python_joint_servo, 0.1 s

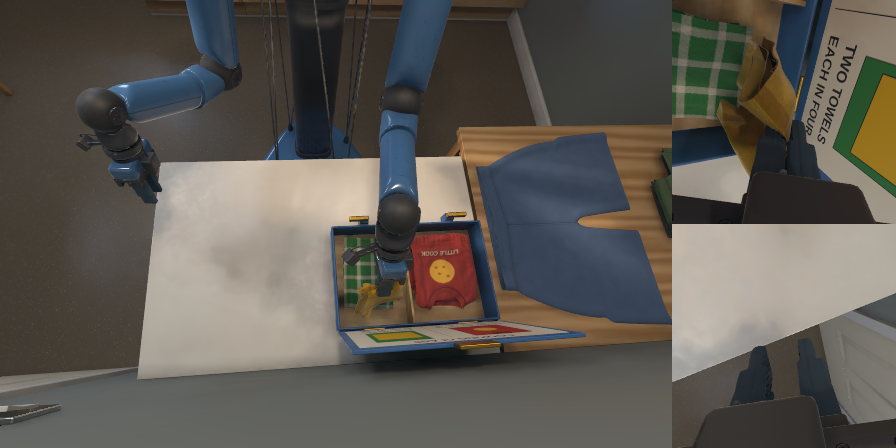R joints 34 2 124 11 -111 -115, 416 -399 197, 30 1 -95, 95 -8 30, 24. L joints -11 22 89 -6 -83 101, 659 122 181, 49 1 -87, 87 1 49, 6. Torso joints 733. Base. Camera 751 -47 947, -31 9 -95, 6 100 7
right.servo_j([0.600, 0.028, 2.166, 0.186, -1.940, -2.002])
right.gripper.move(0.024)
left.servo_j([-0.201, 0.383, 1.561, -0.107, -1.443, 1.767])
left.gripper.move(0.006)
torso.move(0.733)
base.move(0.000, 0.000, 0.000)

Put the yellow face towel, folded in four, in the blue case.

left.servo_j([-0.198, 0.373, 1.541, -0.104, -1.396, 1.770])
left.gripper.move(0.004)
